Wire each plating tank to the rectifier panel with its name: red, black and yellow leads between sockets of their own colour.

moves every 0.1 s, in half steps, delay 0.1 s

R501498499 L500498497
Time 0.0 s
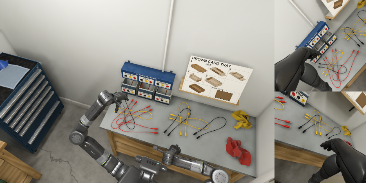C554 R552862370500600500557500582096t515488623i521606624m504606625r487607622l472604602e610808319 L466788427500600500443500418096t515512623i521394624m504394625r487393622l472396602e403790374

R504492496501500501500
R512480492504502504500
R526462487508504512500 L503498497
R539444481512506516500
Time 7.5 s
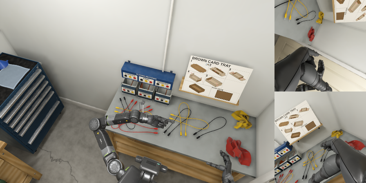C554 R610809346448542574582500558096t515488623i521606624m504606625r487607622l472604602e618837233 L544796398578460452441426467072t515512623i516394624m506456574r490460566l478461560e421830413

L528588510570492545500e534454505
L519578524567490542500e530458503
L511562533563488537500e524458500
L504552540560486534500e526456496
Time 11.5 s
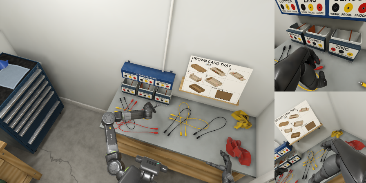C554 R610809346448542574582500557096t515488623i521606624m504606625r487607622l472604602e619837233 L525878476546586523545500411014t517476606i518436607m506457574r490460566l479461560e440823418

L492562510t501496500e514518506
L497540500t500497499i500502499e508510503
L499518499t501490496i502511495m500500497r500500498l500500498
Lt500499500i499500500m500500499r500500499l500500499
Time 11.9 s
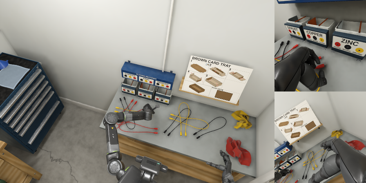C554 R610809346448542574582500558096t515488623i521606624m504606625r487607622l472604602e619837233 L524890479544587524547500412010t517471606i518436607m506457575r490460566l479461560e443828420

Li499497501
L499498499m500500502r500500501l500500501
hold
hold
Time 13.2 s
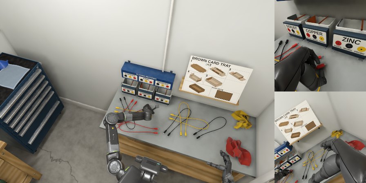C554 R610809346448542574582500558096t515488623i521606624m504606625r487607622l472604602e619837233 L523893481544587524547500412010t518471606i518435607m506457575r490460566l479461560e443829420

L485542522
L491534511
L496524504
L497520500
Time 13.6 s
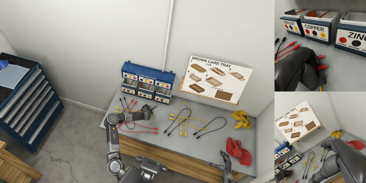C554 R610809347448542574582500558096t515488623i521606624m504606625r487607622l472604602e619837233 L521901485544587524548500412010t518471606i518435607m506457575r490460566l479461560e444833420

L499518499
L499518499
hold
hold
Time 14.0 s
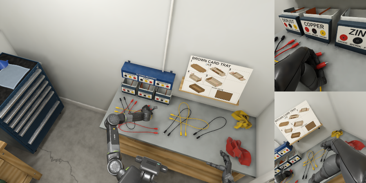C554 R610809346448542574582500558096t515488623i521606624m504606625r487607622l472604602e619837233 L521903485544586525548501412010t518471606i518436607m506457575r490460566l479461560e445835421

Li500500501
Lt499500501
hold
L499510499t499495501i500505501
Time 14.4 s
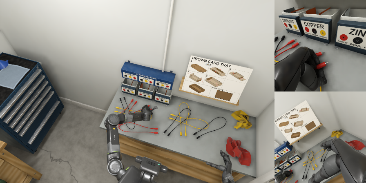C554 R610809346448542574582500558096t515488623i521606624m504606625r487607622l472604602e619837233 L521903485543587525548501412009t518471606i518436607m506457575r490460566l479461560e445835421

L500506500
L500504500
Li501505500
L499504499i501505500
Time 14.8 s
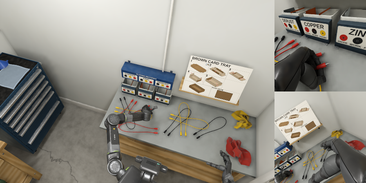C554 R610809346448542574582500558096t515488623i521606624m504606625r487607622l472604602e619837233 L521903485543587524548501412003t518466607i518440608m506457575r490460566l479461560e445835421

Lt500502499i500501499
Lt500497498i501505497m500500498r500500499l500500499
Lt501491496i502510495m500500497r500500497l500500497
Lt501488495i502512494m500500497l501500497
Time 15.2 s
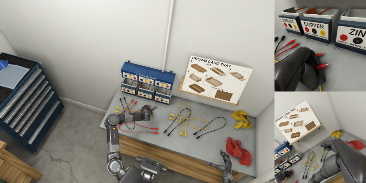C554 R610809346448542574582500558096t515488623i521606624m504606625r487607622l472604602e619837233 L521903485544587524548500412002t518467606i519442607m506457574r490460565l479461559e445835421

Lm500500497r500500497
L499498499t501489495i502511494m500500497r500500497l501499497
L499488499m500500497
L499476499m500500497r500500497
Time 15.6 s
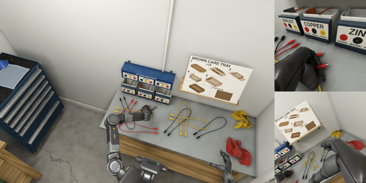C554 R610809346448542574582500558096t515488623i521606624m504606625r487607622l472604602e619837233 L521903485543587524548500412000t518465606i521444608m506457570r490460561l479460556e445835421

L500464500500500497500t501492497i497508496m500500497r500500497l500500498
L499450499500500494500t501495498i495505498m500500497l500500498
L499434499505500490500m500500497r500499498l500500498
L499432499508500488500m500500497l500499498e474476491
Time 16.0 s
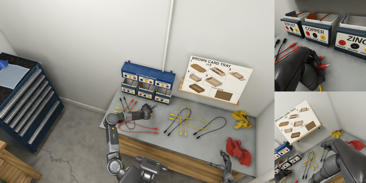C554 R610809346448542574582500558096t515488623i521606624m504606625r487607622l472604602e619837233 L521896485545586524548499412001t517466606i519443609m506457566r490460558l479460553e443832420

L500444500508500488500i501506496m500499498r499499499
L499464499503502492500
Lm500499499r499499499l500499499
hold
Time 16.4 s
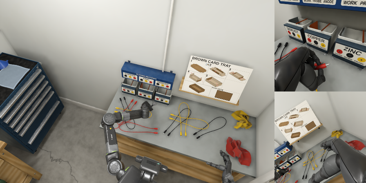C554 R610809346448542574582500558096t515488623i521606624m504606625r487607622l472604602e619837233 L521887485551581527548499412001t517466606i518443608m506456563r490459557l478459552e439829419

hold
Lr500498499
L500500500
L508504500
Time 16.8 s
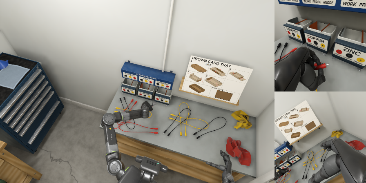C554 R610809346448542574582500558096t515488623i521606624m504606625r487607622l472604602e619837233 L521887485551581527547499412002t517466606i518443608m506455563r490458556l478458551e438829419

L523512498500500503500
L544522498498500507500
L560534498497498511500
L564544499494500511500
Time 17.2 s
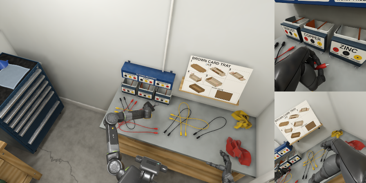C554 R610809346448542574582500557096t515488623i521606624m504606625r487607622l472604602e619837233 L527890485549583526547500412002t517466606i518443608m506455563r490457556l478458551e443830420

L555548499495500510500
L534544499497500505500
L514536498
L500528500
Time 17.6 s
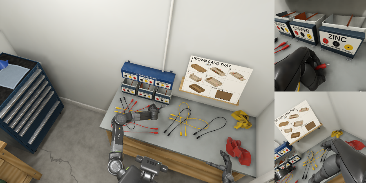C554 R610809346448542574582501558096t515488623i521606624m504606625r487607622l472604602e619837233 L536899485544586524548500412002t517466606i518443608m506455563r490457556l478458551e457833422

L499524499
L497514500
hold
hold
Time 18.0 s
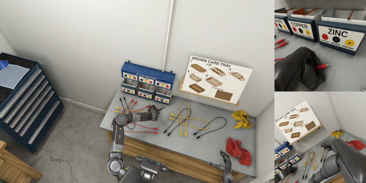C554 R610809346448542574582500558096t515488623i521606624m504606625r487607622l472604602e619837233 L537903485544586524548500412002t517466606i518443608m506455563r490457556l478458551e459836422

hold
Li501506497
Lt501497499i501503498m500500502r500501502l500501501
Lt501501500i500497499m500501507r500501504l501501503
Lt500504501i499493499m500501507r500504507l501503506
Lt500505502i499493500m500500506r500502508l501502507
L499498499t500505501i499494500m500500506
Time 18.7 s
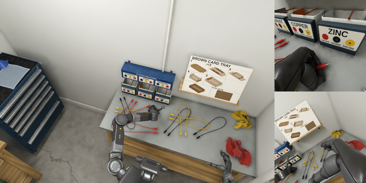C554 R610809346448542574582500558096t515488623i521606624m504606625r487607622l472604602e619837233 L536903485544586524548500412004t518467606i518440608m506456568r490459560l479460554e459836422

Lt500504500i500498500m500501504l500500504
Lm500500502l500500503
L499498499i500501500m500500501r500500501
L497490500t499500500
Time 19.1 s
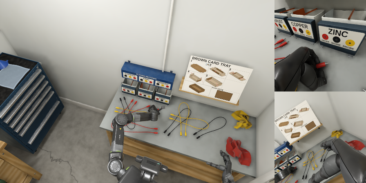C554 R610809346448542574582500558096t515488623i521606624m504606625r487607622l472604602e619837233 L536903485544586524548500412011t518472606i518435608m506457574r490460566l479461560e459836422

L497482500t500499500
L500470497
L503464492t500499500l500500499
L507458483e500472497
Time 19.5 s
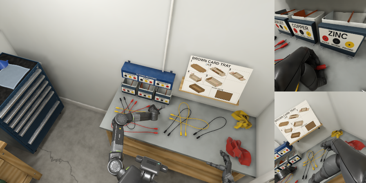C554 R610809346448542574582500558096t515488623i521606624m504606625r487607622l472604602e619837233 L536901485544586524548500412010t517471606i518435608m506457574r490460566l479461561e458835422

L510456475
L510462475
L507472478
L502484487
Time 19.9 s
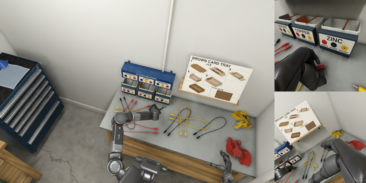C554 R610809346448542574582500558096t515488623i521606624m504606625r487607622l472604602e619837233 L538893481544586524548500412010t517471607i518435608m506457574r490460566l479461560e458830421

hold
hold
hold
B504498501
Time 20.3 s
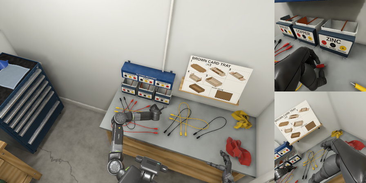C554 R610809346448542574582500558096t515488623i521606624m504606625r487607622l472604602e619837233 L539891479544586524548500412010t517471607i518435608m506457574r490460566l479461560e458829421

B515494503
B529489506
L507504505 B538486507
B538486507
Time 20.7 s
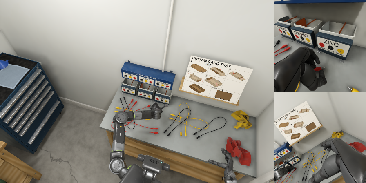C554 R615808351447542574581500558096t515488623i521606624m504606625r487607622l472604602e624837238 L543890484544586525549500413010t517471607i518435608m506457574r490460566l479461560e462829424

R504500504500500500500 B528490505
R490492492
L486488491501500499500
hold
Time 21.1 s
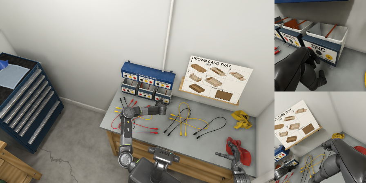C554 R626810361446542573580501559096t515488623i521606624m504606625r487607622l472604602e636837247 L551892492543587525550500413010t517471607i518435608m506457574r490460566l479461560e470829431

L496496498
hold
hold
hold
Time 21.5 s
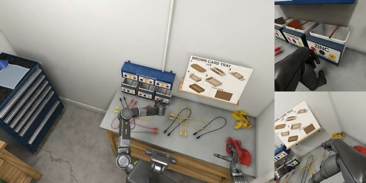C554 R624809359446542573581500559096t515488623i521606624m504606625r487607622l472604602e635837246 L549891491543587525550500413010t517471607i518435608m506457574r490460566l479461560e470829430

hold
hold
hold
hold
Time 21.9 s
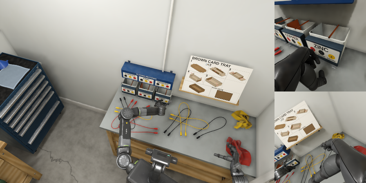C554 R624809359446542573581500559096t515488623i521606624m504606625r487607622l472604602e635837247 L550891491544586525550500413010t517471607i518435608m506457574r490460566l479461560e470829431

L493494490500502500500
L483486478500504500500
L468476459500508500500
L458472447500512500500
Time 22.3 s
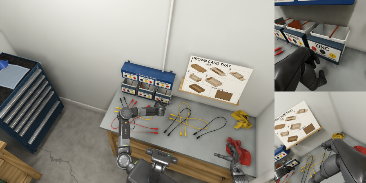C554 R624809360446542573581500559096t515488623i521606624m504606625r487607622l472604602e635837247 L548890488544587524548500412010t517471607i518435608m506457574r490460566l479461560e468828430

L449484449500518500500
L447500465500522500500
L463520482
L483524493
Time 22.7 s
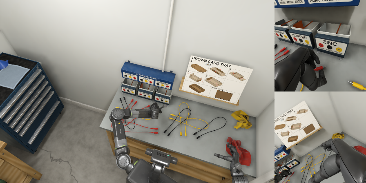C554 R624809359446542573581500559096t515488623i521606624m504606625r487607622l472604602e635837246 L539888480546587519538501407010t517471607i518435608m506457574r490460566l479461560e454826428

L497518497
L500506500500502500500
hold
hold
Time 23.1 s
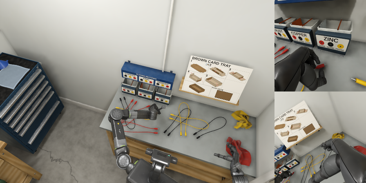C554 R624809360446542573581500559096t515488623i521606624m504606625r487607622l472604602e635837247 L538891479547587518536500407010t517471607i518435608m506457574r490460566l479461560e451828428

hold
L496506504
L494516511
L489530521
L489536526
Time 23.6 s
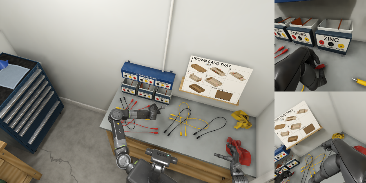C554 R624809359446542573581500559096t515488623i521606624m504606625r487607622l472604602e635837247 L537893480547587518536500407010t517471607i518435608m506457574r490460566l479461560e451829428

L490538522
L494532514e508508503
L497526505
L499518501
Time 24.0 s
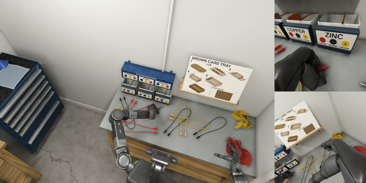C554 R624809360446542573581500559096t515488623i521606624m504606625r487607622l472604602e635837247 L536900485546587518536500407010t517471607i518435608m506457574r490460566l479461560e452832429

L499514499
L496512498
L499508499499500499500
hold
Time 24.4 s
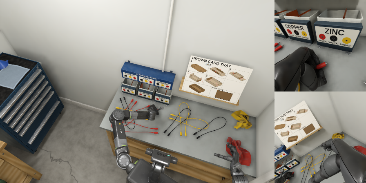C554 R624809359446542573581500559096t515488623i521606624m504606625r487607622l472604602e635837247 L536903485547587518536500407010t517471606i518435608m506457574r490460566l479461560e453833429

hold
L497504500
hold
Lt500496500i501505500
hold
Lt500496500
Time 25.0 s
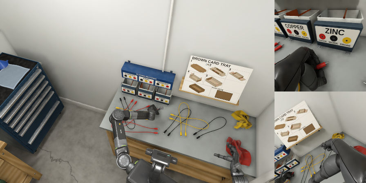C554 R624809359446542573581500559096t515488623i521606624m504606625r487607622l472604602e635837247 L536903485547586518536500407009t518470606i518436607m506457574r490460566l479461560e453833429

Lt499497500i500504500
Li500504500
Lt499498500i499500500
Li500502499l500500499
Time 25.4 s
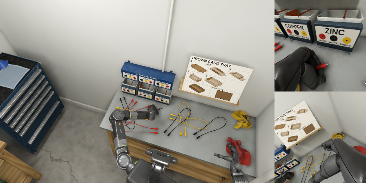C554 R624809359446542573581500559096t515488623i521606624m504606625r487607622l472604602e635837247 L536903485547586518536500407003t518467606i518441608m506457574r490460566l479461560e453833429

Lt500494497i501507497m500500497r500500497l500500497
Lt501490495i502511495l501500497
Lt501489495i502511495m500500497r500500497
L499498499m500500497r500500497l501499497
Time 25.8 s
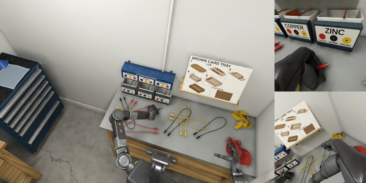C554 R624809359446542573581500559096t515488623i521606624m504606625r487607622l472604602e635837247 L536904485547586518536500407001t518465606i519443607m507457572r490460564l479461558e453833429

L497488497i502510495m500500497
L497476497t501489495i502511495m500500497r500500497
L497462500t500493496i501508496m500500497r500500497l500500498
L497450497503500497500t500496498i501505498m500500497l500500498
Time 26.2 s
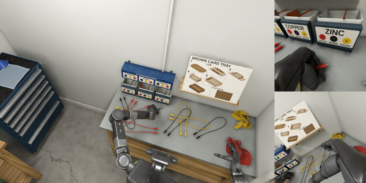C554 R624809360446542573581500559096t515488623i521606624m504606625r487607622l472604602e635837247 L536902485547587517536499407000t518465606i519443607m507457569r490460561l479460555e452833429

L496436493503500492500m500500497r500499497l500500498
L496434490505502488500m500500497l500499498
L495442491505500488500r500499498
L496464493503500492500
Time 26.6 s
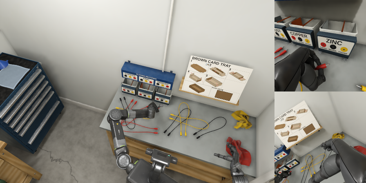C554 R624809360446542573581500559096t515488623i521606624m504606625r487607622l472604602e635837247 L536891484551584519536500407001t518466606i519443608m507457565r490459558l479460552e448830427

L497482494502500496500m500499499r500499499l500499499
hold
hold
Lm500499499r499499499
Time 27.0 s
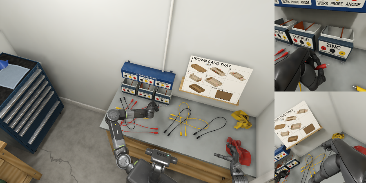C554 R624809359446542573581500559096t515488623i521606624m504606625r487607622l472604602e635837247 L535887483554582520535500406002t518466606i519443608m507456563r490458556l478458551e445829426

Lt501494497i501506497
L496496498499494501500t501492496i501507496
L493494495499486501500r500499500
L491490490497472503500i502508496e527484506
L487490485494462505500
